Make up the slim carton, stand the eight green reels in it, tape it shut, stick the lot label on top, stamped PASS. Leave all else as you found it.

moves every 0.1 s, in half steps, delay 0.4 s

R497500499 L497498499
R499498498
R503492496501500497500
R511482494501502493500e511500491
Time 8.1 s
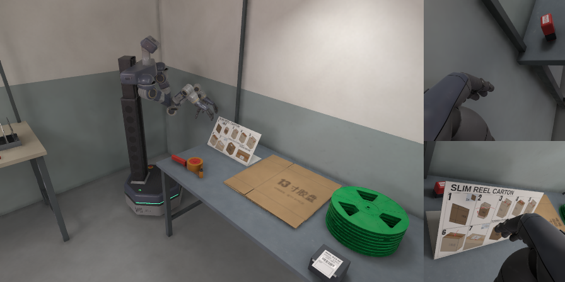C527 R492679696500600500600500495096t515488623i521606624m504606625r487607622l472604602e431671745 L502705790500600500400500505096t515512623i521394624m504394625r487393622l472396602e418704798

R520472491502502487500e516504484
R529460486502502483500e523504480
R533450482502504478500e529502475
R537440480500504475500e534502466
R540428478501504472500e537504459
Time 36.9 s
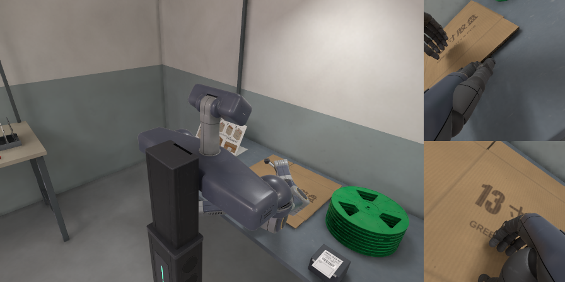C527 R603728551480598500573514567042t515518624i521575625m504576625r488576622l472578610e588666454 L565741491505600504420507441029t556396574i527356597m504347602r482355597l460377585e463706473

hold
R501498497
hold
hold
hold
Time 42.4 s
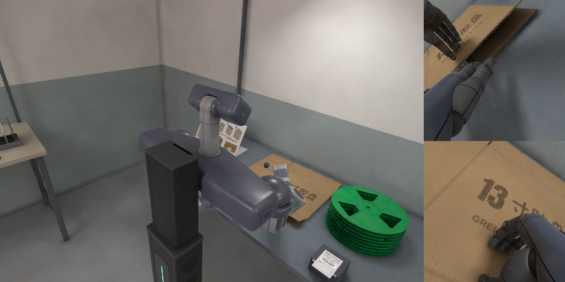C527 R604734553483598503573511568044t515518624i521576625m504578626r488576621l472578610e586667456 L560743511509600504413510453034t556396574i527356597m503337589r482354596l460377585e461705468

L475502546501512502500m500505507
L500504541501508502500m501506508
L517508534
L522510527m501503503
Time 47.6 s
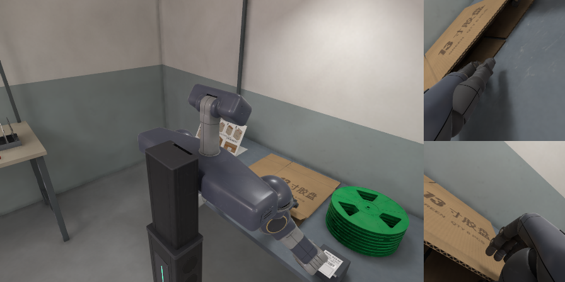C527 R609730519547577544555436553032t515511624i521558625m504558626r488561621l472561609e594690409 L551748535511599505406512468030t556396574i527356597m504345601r482355597l461379588e469706469

Rt500517498i500496497m500499498 Lm502514514
Rt501528495i499491495m500497497 Lm502514514l500501500
Rt502534492i499487494m501494497 Li500500499l500498497
Rt502526493i499491496
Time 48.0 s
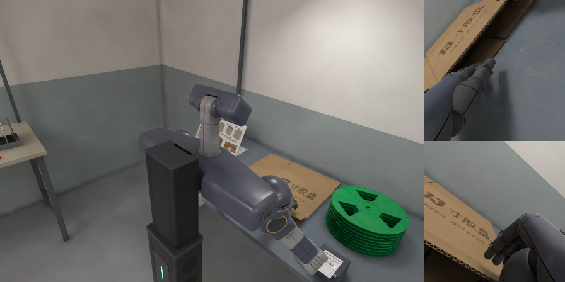C527 R609730519547577544555436553026t515511624i521552625m504552625r488556621l472554609e594690409 L551748535511599505406512468030t556396574i527356596m504346601r482355597l461379588e469706469

Rt502522493i499490497m501493498r500497500l500497500 Li500499498m502515514
Rt502522493i499487496m500493499 Ll499497496
Rt502522492i498485494m500492498
Rt502524491m500493498 Li500498497
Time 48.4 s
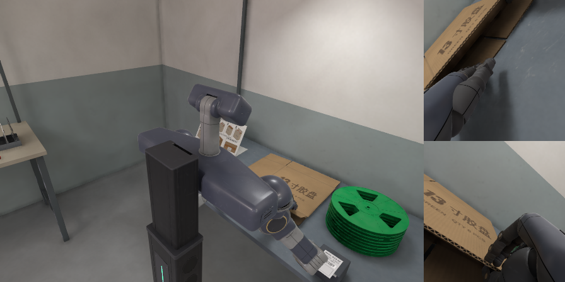C527 R609730519547577544555436553000t516531622i520546622m505548622r488550621l472552609e594690409 L551748535511599505406512468029t556396574i527358599m504346601r482355597l461380589e469706469

Ri498486493 Li500498496
Li500498496
R500498500 Li500498496
R500492500 Li500497495
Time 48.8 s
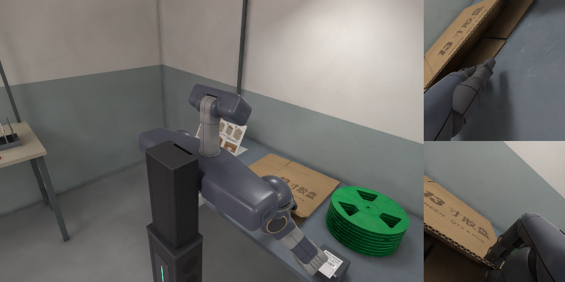C527 R609729519547576544555435553000t516530623i521544623m505545623r488547621l472549609e594690409 L551748535512599505406513468029t556396574i527358599m504347602r482355597l461379588e469706469

R501482502498498501500 Li500497494
R502472504 Li500496493
R501464506497496504500 Li500498497
R500456509496496505500
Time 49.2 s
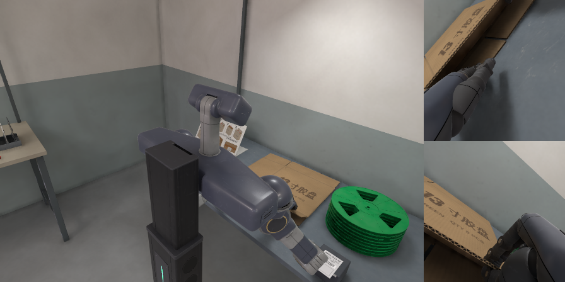C527 R609729519547576544555435553000t516530623i521543623m505545624r488547621l472549609e594690409 L551748535512599505406513468029t556396574i527358599m504347602r482355597l461379588e469706469

R498444513494498506500
R492434518491500509500e523474526 L492514493495502507500i501498498
R485428522490500510500e525468537 Li501499498m503515513
R478428526490498510500e520470544 Li500498498
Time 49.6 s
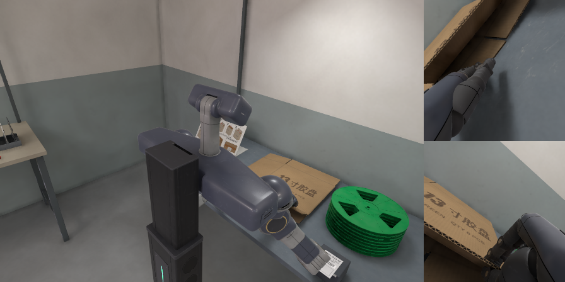C527 R609722520544578544555437555000t516530623i521543623m505544624r488547621l472549609e597689409 L551748535512599505406513468029t556396574i526357598m504346602r482355597l461379588e469706469

R471430530491498509500e514470550 L492516490i500498497
R465434533494498506500e510470556 Li500498498m503515514
R460438536496498505500e503470560 Li500498497m504514513
R455444538e496472564 Lm504514513l500501501
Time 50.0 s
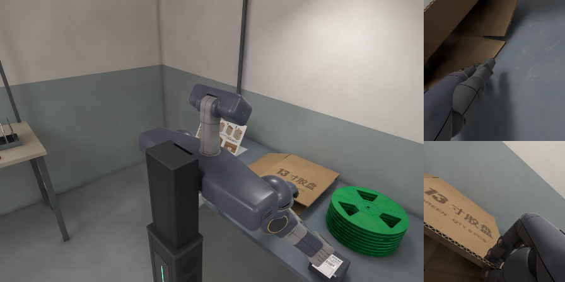C527 R607709524539584538559445559000t515530623i521543623m505544624r488547621l472549609e601683415 L551748535512599505406513468029t556396574i527358599m504347602r482355597l461379588e469706469

R452450542e490472565 Li500499499m505515514l500498497
R452454545e486472565 Li500501501m505515514
R448460547e479472566 Lm506515514
R447466550e473472567
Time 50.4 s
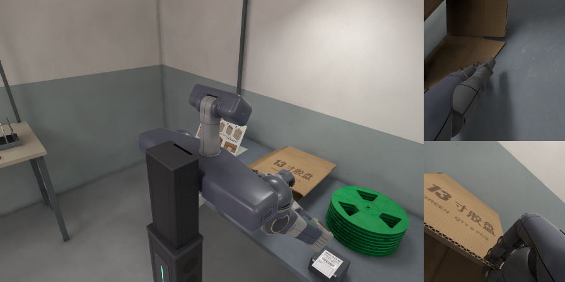C527 R601698530536586536561449561000t515530623i521543623m505544624r488547621l472549609e602679424 L551748535512599505406513467029t556396574i527356596m503347602r482355597l461379588e468706469

R446472550e469472565 Lm507514513
R445480553
R445486553 Lm507513513
R445492553t504525491 Ll499498497
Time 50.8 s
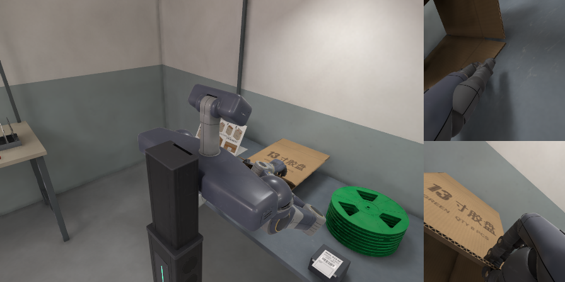C527 R591688540536586536561449561000t515530623i521543623m505544624r488547621l472549609e598672440 L551748535512599505407513467029t556396574i527357597m502348603r482355597l461379588e468706469

R445500553 Lm508513512
R445508553e447476550 Lm508513512
R447514552e445476546
R448522551 Lm508513511
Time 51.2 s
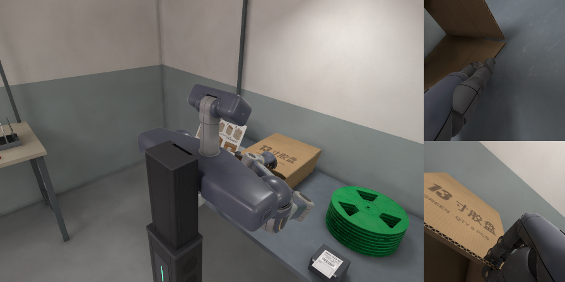C527 R581685550536586536561449561000t515530623i521543623m505544624r488547621l472549609e592668450 L551748535512599505407513467029t556396574i527357597m503347603r482355597l461379588e468706469

R452528549
R455534547 Lm509513511
R458540544
R461544542 Lm508513512
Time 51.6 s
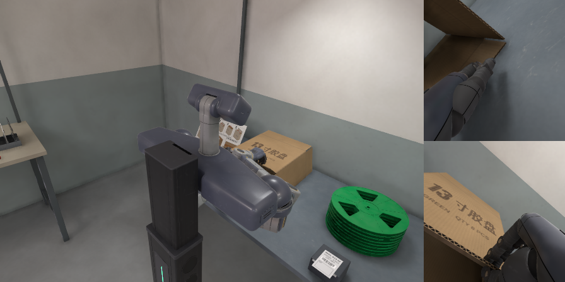C527 R569686561536586536560449561000t516530623i521543623m505544624r488547621l472549609e581664460 L551748535512599505407513467029t556396574i527357597m503347603r482355597l461380588e468706469

R469540535
R480532525
R496514509
R513492491
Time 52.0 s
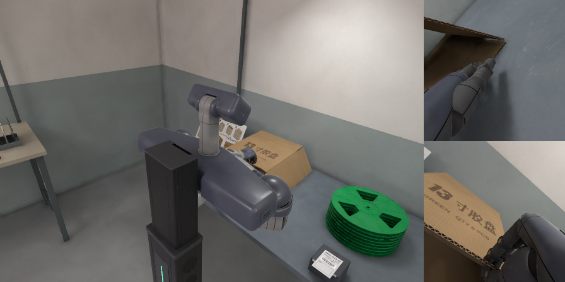C527 R558694572536586536560449561000t516530623i521543623m505544624r488547621l472549609e563660468 L551748535512599505407513466029t556396574i527357597m504347602r482355597l461380588e469706469

R529476475
R542466463e569506485 Lm507513513
R548466458
R550470454
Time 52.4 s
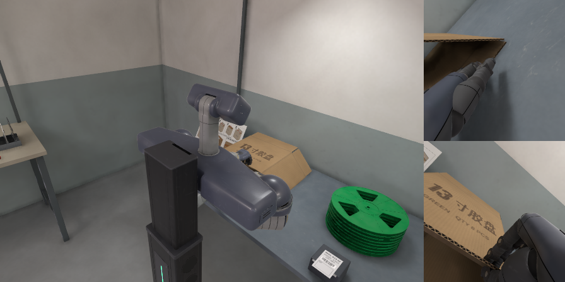C527 R556697574536586536560449561000t516530623i521543623m505544624r488547621l472549609e558660469 L551748535512599505407513466029t556396574i527357597m505347602r482355597l461380588e468706469

R554476452 Lm507513512
R555480451 Lm507512511
R554486452 L498512488
R550492454e551510465 L498508488496504509500
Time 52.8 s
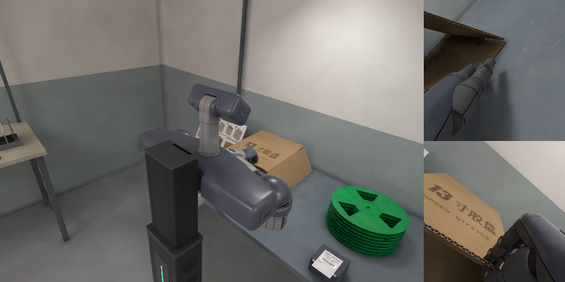C527 R564689566536586537560448561000t516530623i521543623m505544624r488547621l472549609e573662465 L551748535512599505407513466029t556396574i527357597m505347602r482355597l461380588e468706469

R541494462 L494498485
R528496476 L492482482496500509500
R516498487496500502500 L487468480498494508500m504510509
L478456476497486506500m503508507
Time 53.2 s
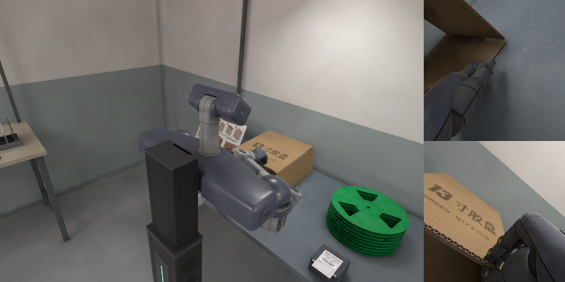C527 R573685557536586537560449561000t516530623i521543623m505544624r488547621l472549609e583665458 L551748535512599505407513466029t556396574i527357597m505347603r482355597l461380588e468706469

Ri498486492m500494497 L468448474497478506500m497497497
L460444477497472506500m494492493
L450446493497472506500m493489489
L443448520497476506500m496492492
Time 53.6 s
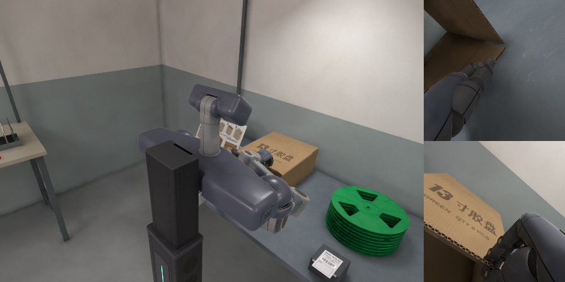C527 R579685553536586536560449561000t516530623i521543623m505544624r488547621l472549609e589666454 L549742532508600504408509463024t556396574i527357597m511358613r482355597l461380588e467706468

L438450541496480505500
L435448556497482504500
Rt502525491m502493496 L433448564499484503500
L433448564499484503500
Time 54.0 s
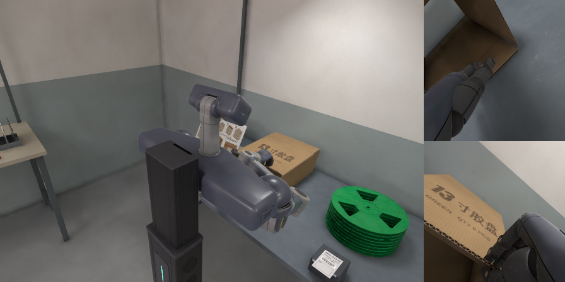C527 R578685553536586536560449561000t516530623i520544623m503545624r488547621l472549609e589666454 L537729531503600502418504443029t556396574i527357597m505348603r482355597l461380588e462704464

L436448567498488501500
L445446569502492499500
L450444571505496497500
L454440573508502493500
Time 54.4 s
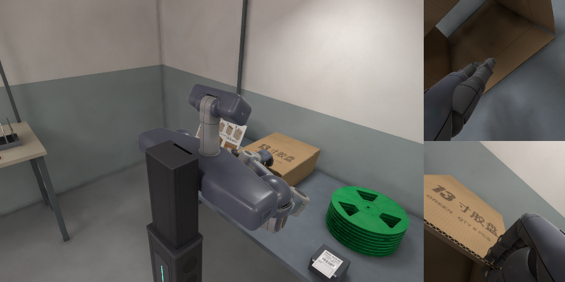C527 R578685553536586536560449561000t516530623i520544623m504545624r488547621l472549609e589666454 L522718544501600501426502432029t556396574i527357597m505346602r482355597l461379588e471706469

L459440575509504491500
L463442573510504492500
L468452559508504493500
L478466539506502494500
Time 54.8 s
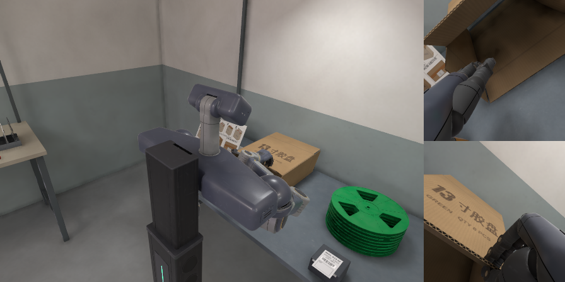C527 R578685553536586536560449561000t516530623i520544623m504545624r488547621l472549609e589666454 L512707559504600503429505430029t556396574i527357597m505346602r482355597l461379588e481707480

L488482520
L497492506
hold
hold
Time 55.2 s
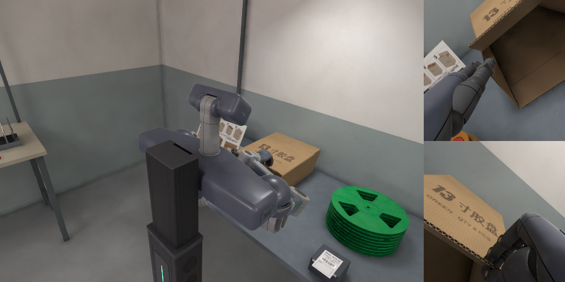C527 R578685553536586536560449561000t516530623i520544623m504545624r488547621l472549609e589666454 L505696574510599509427514433029t556396574i527357597m505346602r482355597l461379588e490701502

hold
hold
Rt501524491i498485491m501493495 L500500496
hold
hold
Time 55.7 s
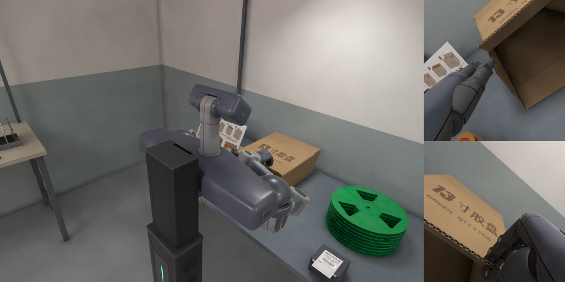C527 R578685553536586536560449561000t516530623i520544623m504545624r488547621l472549609e589666454 L504695576511599509427514433029t556396574i527357597m505346602r482355597l461379588e490701503

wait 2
Le484502500
Le470504499
Le470504499
Le472504499
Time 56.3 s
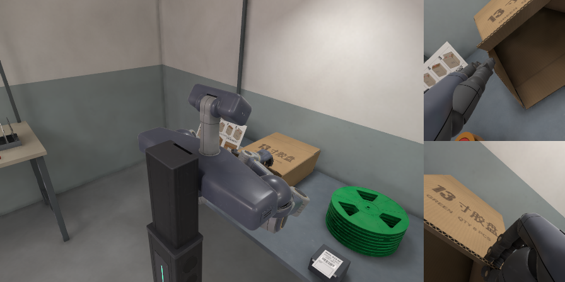C527 R578685553536586536560449561000t516530623i521544623m504545623r488547621l472549609e589666454 L504695575510599509427514433029t556396574i527357597m505346602r482355597l461379588e490701502

hold
hold
hold
Re507484505
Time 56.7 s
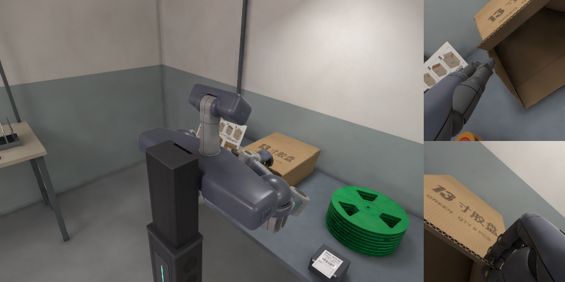C527 R578685553536586536560449561000t516530623i521544623m504545623r488547621l472549609e589666454 L504695575510599509427514433029t556396574i527357597m505346602r482355597l461379588e485701502

Re516464509
Re522450511
Re520446512
Re517444511
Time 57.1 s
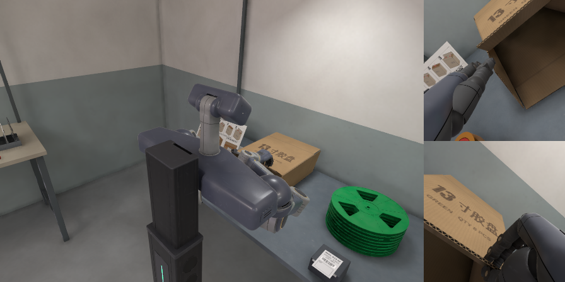C527 R578685553536586536560449561000t516530623i521544623m504545623r488547621l472549609e589665454 L504695575510599509427514433029t556396574i527357597m505346602r482355597l461379588e483702502

Rt500524492i498484492e513444511
hold
Re502486504
hold
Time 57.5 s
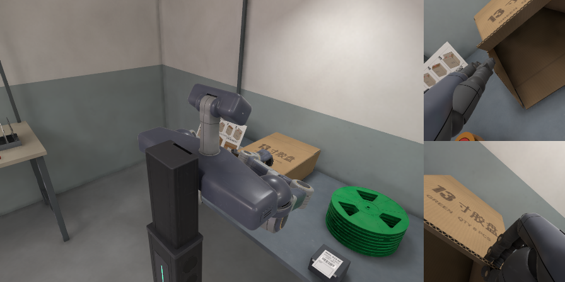C527 R578685553536586536560449561000t516530623i521544623m504545623r488547621l472549609e594654456 L504695575510599509427514433029t556396574i527357597m505346602r482355597l461379588e483702502

hold
R501490493
R502480487497500504500
R504460477496502505500
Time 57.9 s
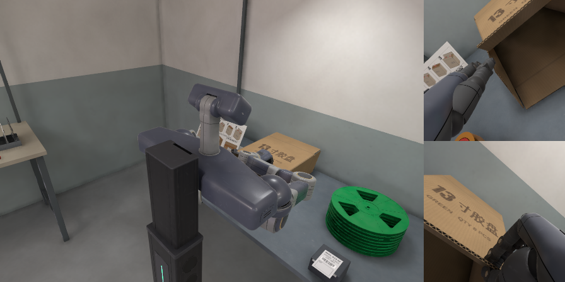C527 R578685553536586536561449561000t516530623i520543623m504544623r488547621l472549609e594649457 L504695575510599509427514433029t556396574i527357597m505346602r482355597l461379588e483702502

R508444468495502507500
R509436463493502508500e525468486
R509434463492502507500e523464487
R509432463492502507500e522466486
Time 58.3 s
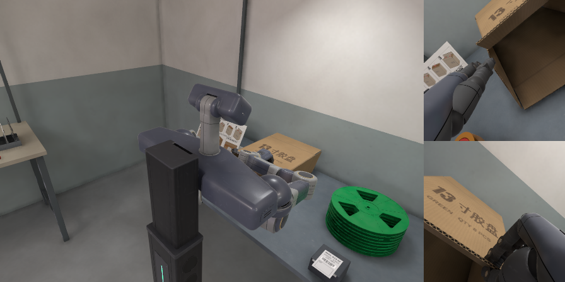C527 R579682551536587535561450561000t516530623i520543623m504544623r488547621l472549609e596647456 L504695575510599509427514433029t556396574i527357597m505346602r482355597l461379588e483702502

R508432461493502508500e521470484
R508432461495502507500e517470486 L501498497500502500500
R509436463494502506500e516470487 L503496496
R508450466492502507500e512476489 L511492499502508499500
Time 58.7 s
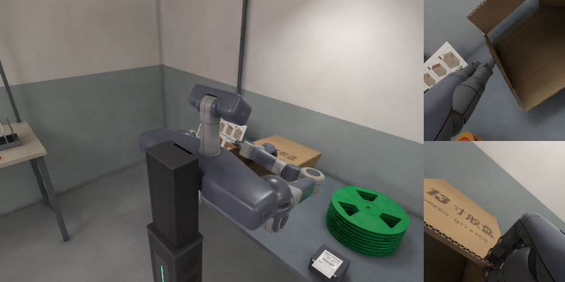C527 R580668544532589531564455562000t515530623i520543623m504545623r488547621l472549609e601640453 L504695575510599509427514433029t556396574i527357597m505346602r482355597l461379588e483702502

R509466467494504506500e510482490 L519490501502516499500
R509482470496502505500 L527486503501524497500
R507494471496502505500 L534482504501530497500
R507500471494502506500 L539480504503534496500
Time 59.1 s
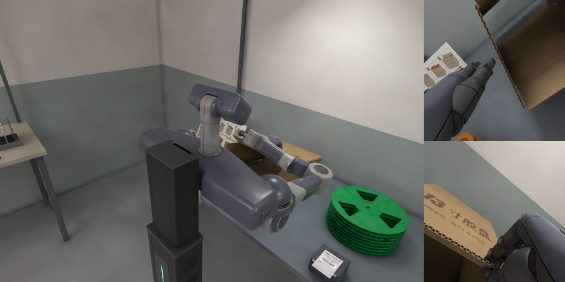C527 R582655536529592527567461563000t515530623i520543623m504545623r488547621l472549609e605634450 L505695575511599509426514434029t556396574i527357597m505346602r482355597l461379588e483701503

R506502474494502506500 L538480502503534496500
R506502474494502506500 L539480504501532497500
R505502472494502506500 L539480504500532496500
R507502471494502506500 L539480504502534495500
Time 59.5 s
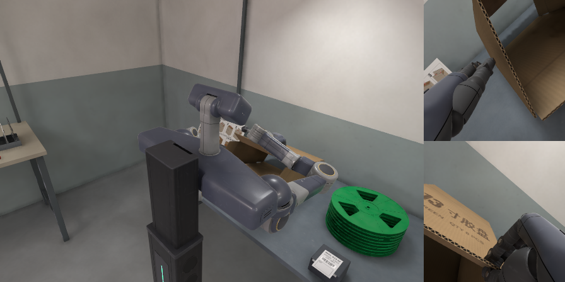C527 R584652530526593524569464563000t515530623i520543623m504545623r488547621l472549609e607633448 L510692576513599508416516447029t556396574i527357597m505346602r482355597l461379588e484699508

R508502473494504506500 L539480504503534496500
R506502474494504506500 L539480504501534497500
R505500472494502506500 L539480504501532497500
R508500473494502506500 L537480505503530496500e500472534
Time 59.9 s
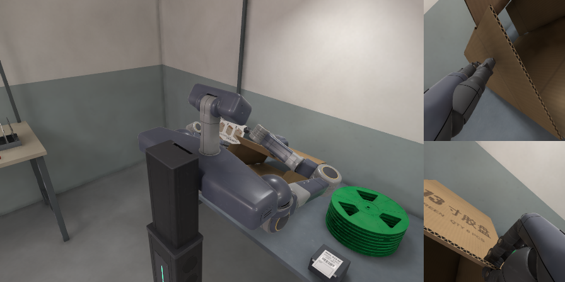C527 R585653524523595520571469563000t514530623i520543623m504545624r488547621l472549609e609635444 L520688578518598504405519473029t556396574i527357597m505346602r482355597l461379588e487693518

R507502476494502506500e510500485 L534482504503528496500e491474533
R504502482496502505500e508498489 L523488504501520497500e489478526
R502500487497502504500t503524491m501491495 L513492499499512498500e493486516
L505494497499506498500
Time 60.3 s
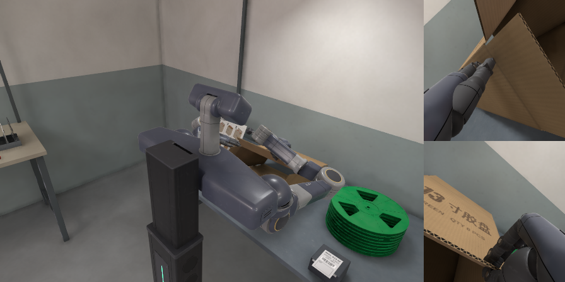C527 R586653519520596517573473563000t514530623i520543623m504545624r488547621l472549609e611636442 L529684579521598500402521499029t556396574i527357597m505346602r482355597l461379588e489687526

R500498496
L501498497
hold
R500498496
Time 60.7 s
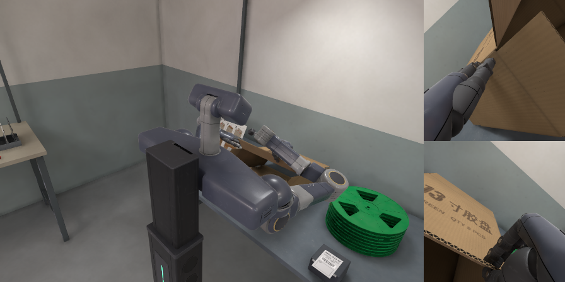C527 R587654516519597516574475563000t514530623i520543623m504545624r488547621l472549609e612636440 L534682580522597497403522512029t556396574i527357597m505346602r482355597l461379588e487684530

R500494496 L498494496
R500486496e500488500 L498484496e500486500
R500476496e500476500 L501474497e500474500
R500466496e500468500 L501466497e500466500
R498460496e500462500 L500462496e500462500
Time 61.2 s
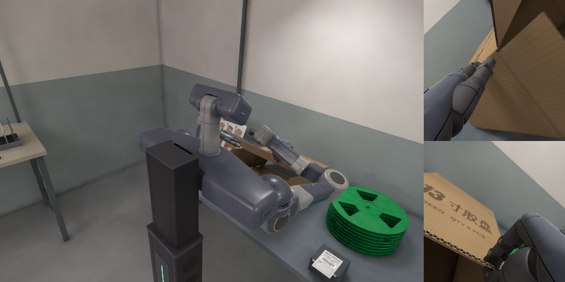C527 R587654516519597516574476563000t515530623i520543623m505545624r488547621l472549609e612635440 L534681580522597497403523513029t556396574i527357597m505346602r482355597l461379588e487684530

R499452498e498456501 L498452496e501456502
R499444498e499454503 L499446498e503452505
R501450497e500456500 L501450497e502454504
R500454496e502458499 L501454497e501456502
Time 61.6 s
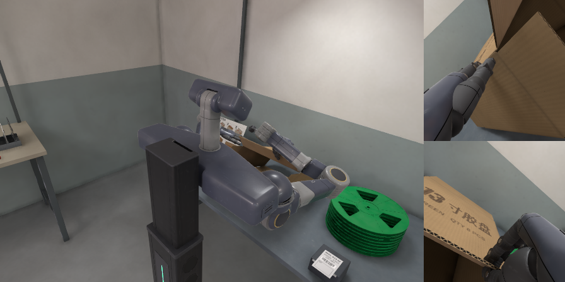C527 R587648516518597515574476563000t515530623i520543623m505545624r488547621l472549609e612629440 L534675580523597497403523513029t556396574i527357597m505346602r482355597l461379588e487677530

R500456496e502460499 L500456496e500458500
R498456496t503524492i498484491m500493496e500460500 L500456496e500458500
R498456496e500458500 L499458498e501458502
R501458497e502460499 L499460498e501460502
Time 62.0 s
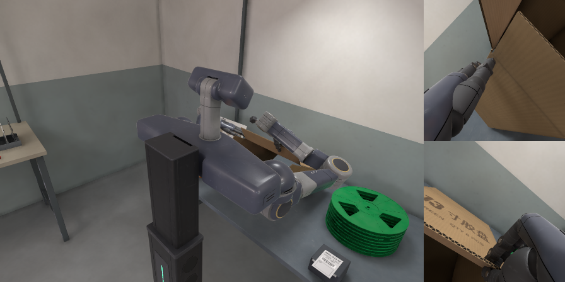C527 R587637516518597515574476563000t515530623i520543623m505544623r488547621l472549609e612618440 L534665580522597497403523513029t556396574i527357597m505346602r482355597l461379588e487667530

R501460497t502524491m499495497e501464497 L500460496e502462499
R500460496e501464497 L500460496e502460499
R498456496502498499500e502460499 L501458497e500458500
R498454496t502527490i498483490m499494497e502458499 L501456497e501458502
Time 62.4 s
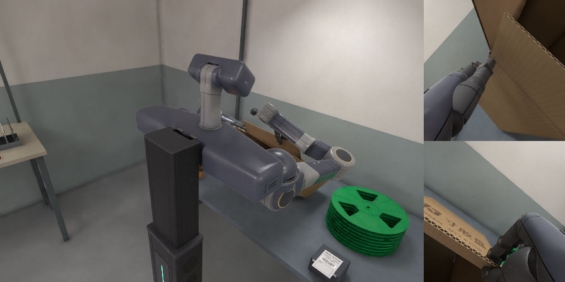C527 R587628516518597515574477563000t516530623i520543623m506544623r488547621l472549609e612609441 L534655580522597497403523512029t556396574i527357597m505346602r482355597l461379588e487658530

R500456496e500460500 L498458496e501460502
R500460496e500464500 L498460496e500462500
R500462496e500464500 L500462496e500462500
R500460496e500462500 L501460497e502460499
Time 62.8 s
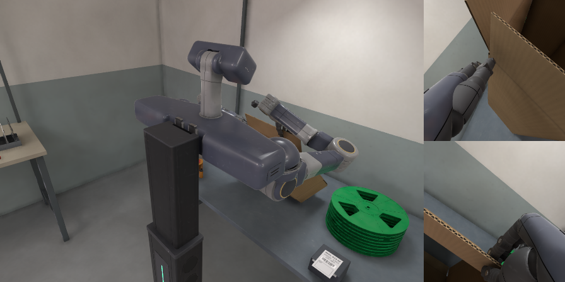C527 R587619516518597515574476563000t516531623i521544623m505544623r488547621l472549609e612600440 L534647580523597497403523512029t556396574i527357597m505346602r482355597l461379588e487649530

R500458496e500460500 L501458497e503458501
R500458496t502525491i498481489m498494496e500460500 L500458496e500458500
R500456496e500460500 L500458496e500458500
R499456498e500460500 L498458496e500458500
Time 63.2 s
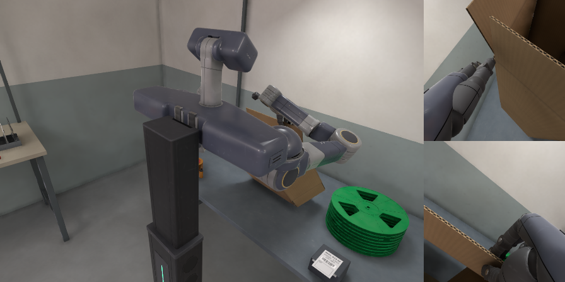C527 R587611516518597515574476563000t516532623i520544624m507544624r488547621l472549609e612592440 L534638580522597497403523512029t556396574i527357597m505346602r482355597l461379588e487640530

R499456498e500458500 L498458496e503458501
R500456496e500460500 L500458496e503458501
R500456496e500460500 L500458496e501458502
R500462496e502462499 L500462496e500460500
